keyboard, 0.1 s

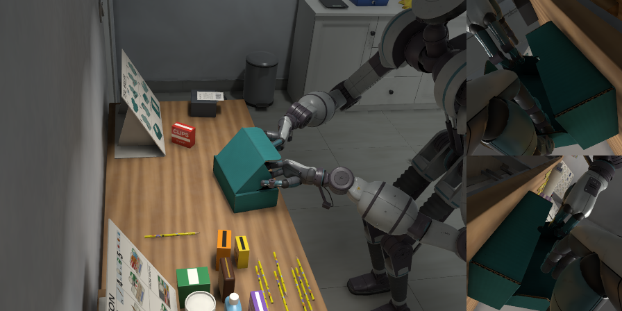R 142 1031 1607, -96 7 -26, 26 -6 -96, 70, tips 21 13 153, 30 103 154, 6 103 154. L 170 1034 1387, -92 7 -38, 39 5 -92, 0, tips 21 -46 152, 29 -64 154, 6 -68 153. Base. Camera 1147, 4 56 83, 100 -7 0

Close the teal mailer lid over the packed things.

R> d3 r4 w16 e2 l3
